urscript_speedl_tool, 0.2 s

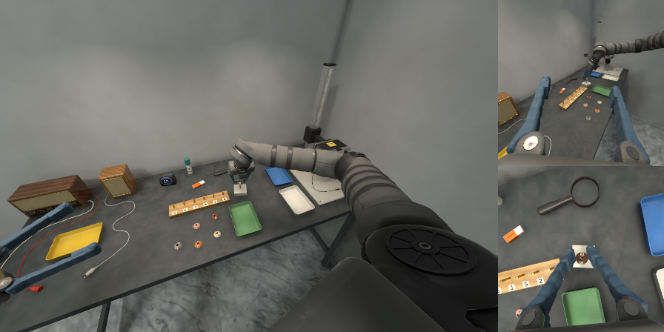R -45 564 598, -11 90 42, 97 0 26, 25. L -378 353 218, 60 7 80, 78 18 -60, 124. Camera 638, 0 63 78, 100 0 0

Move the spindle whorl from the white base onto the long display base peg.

speedl(in_tool([0.011, -0.124, -0.061, 0.14, 0.00, -0.30]), a=5) # right
rq_move(207) # right
speedl(in_tool([0.000, 0.000, 0.000, 0.00, 0.00, 0.00]), a=5) # left
rq_move(0) # left
